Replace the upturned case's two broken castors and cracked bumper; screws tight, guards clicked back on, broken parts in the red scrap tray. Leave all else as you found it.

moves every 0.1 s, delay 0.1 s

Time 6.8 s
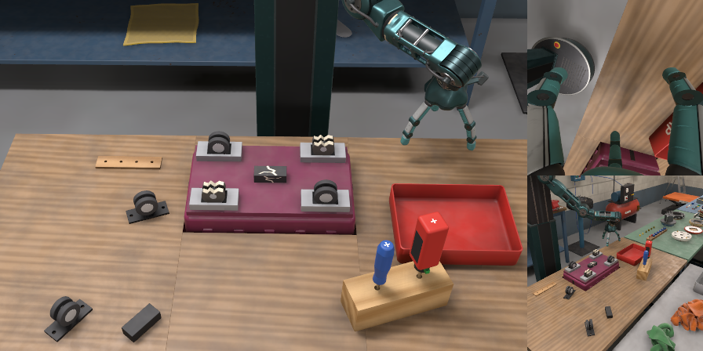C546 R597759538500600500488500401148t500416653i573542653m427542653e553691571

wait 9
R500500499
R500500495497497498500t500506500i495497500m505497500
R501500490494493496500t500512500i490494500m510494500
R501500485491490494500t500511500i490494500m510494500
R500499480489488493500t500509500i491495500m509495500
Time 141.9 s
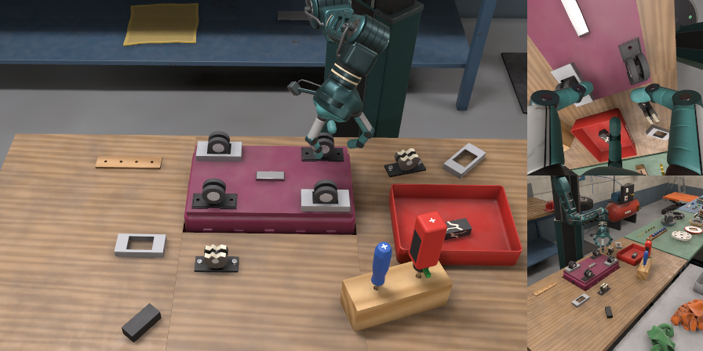C546 R538740508502600500577498564054t500457650i527516638m473516638e534704579

R548517516500484500500t500511488
R548519516500485500500t500510492i495497499m505497499
R547520516500485500500t500508496i496498499m504498499
R547519515500485499500t500506500
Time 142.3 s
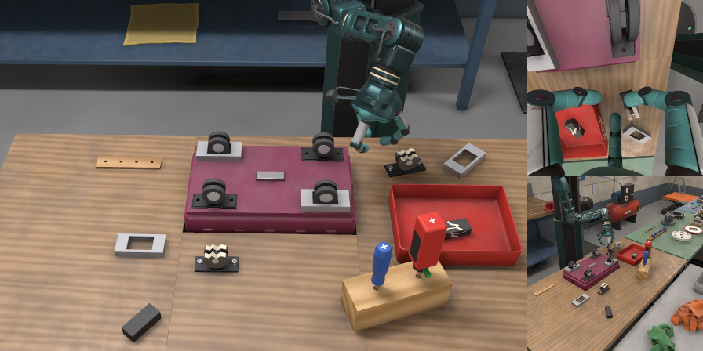C546 R558748515501600500560499580032t500471637i519511637m481511637e538705585

R546519515500484499500t500505500
R546519515500485500500t500505500
R542517514500486500500t500503499i497498499m503498499
R537514512500488500500t500501500i500500501m501500500
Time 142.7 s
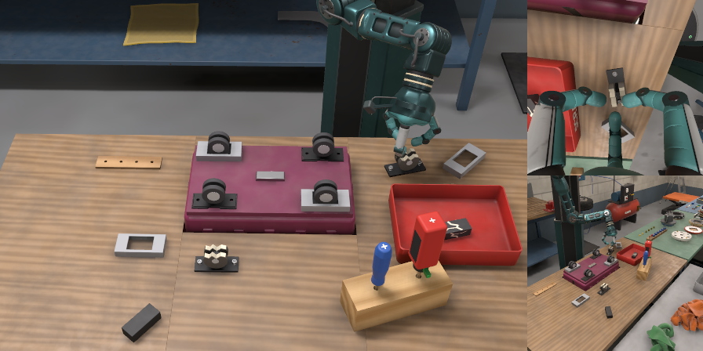C546 R578756521500600500540499592025t500478636i517510636m483510636e542705587

R528511509500491500500t500502499i497498499m503498499
R520508506500494499500t500501501i501501501m499501501
R511504503500496499500t500501500
hold
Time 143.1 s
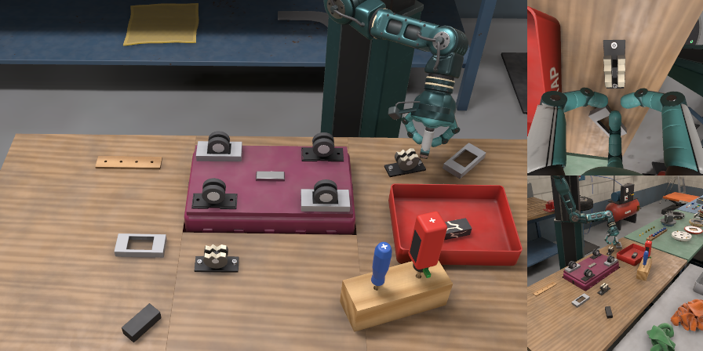C546 R589760525500600500529500596021t500480636i516509636m484509636e546704587

R500500500t500501500
hold
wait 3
R499510500
R499520500
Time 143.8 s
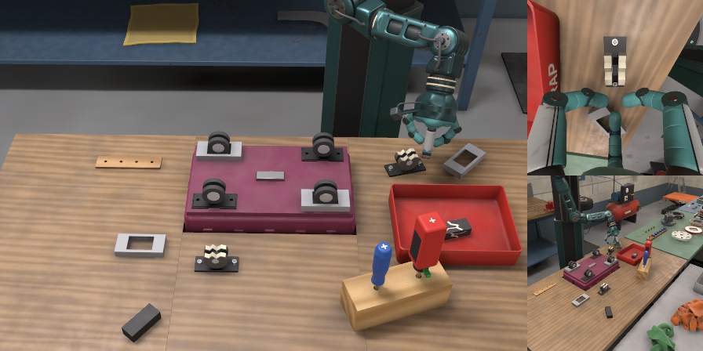C546 R589760525500600500528499596022t500480636i517510637m483510637e546704587

R498523500499501500500
R498521500
R498519500500500500500
R498515500
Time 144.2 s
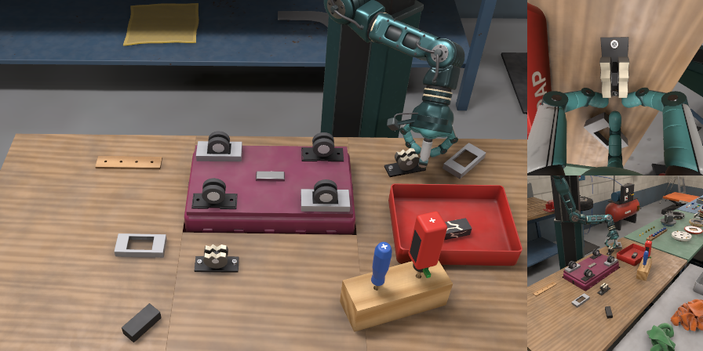C546 R589769525500600500528500596022t500480636i517510637m483510637e546704587

hold
R499502500
hold
hold
R500500500
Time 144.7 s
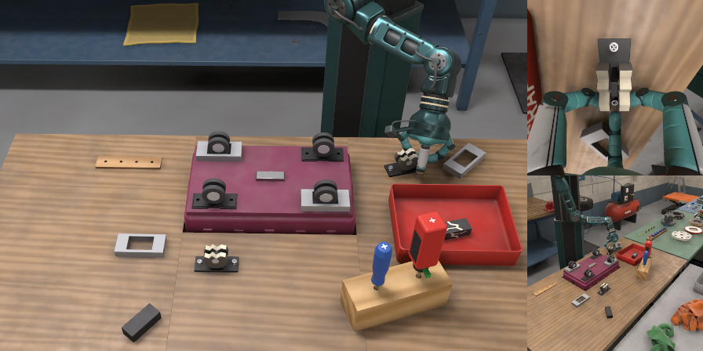C546 R588773525500600500528500596022t500480636i517510637m483510637e546704587

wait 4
R501501500t500505500i495497500m505497500
hold
Rt500505500
Rt500504500i495497499m505497499
Rt500499500i499499499m501500499
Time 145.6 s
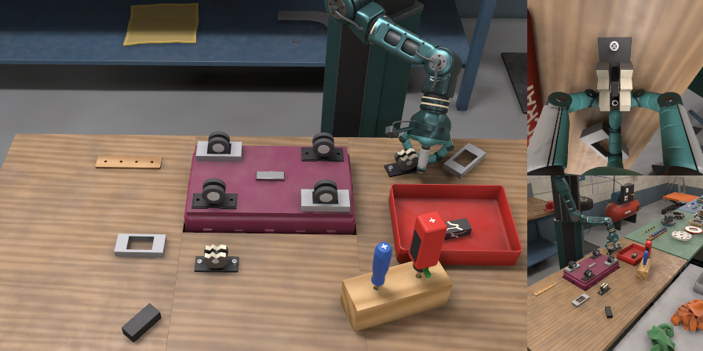C546 R588773525500600500528500596013t500485636i513507637m487507637e546704587

Rt500500499i498499498m501499499
hold
Rt500502499i498499499m502499499
hold
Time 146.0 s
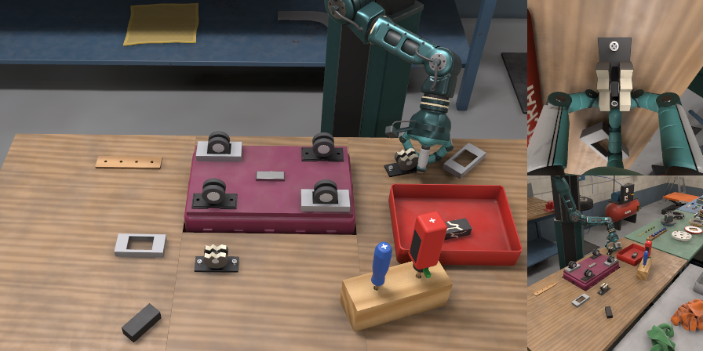C546 R588773525500600500528500596010t500485636i512507636m489506636e546704587

hold
R500493500
R500484500
R502474500500501501500
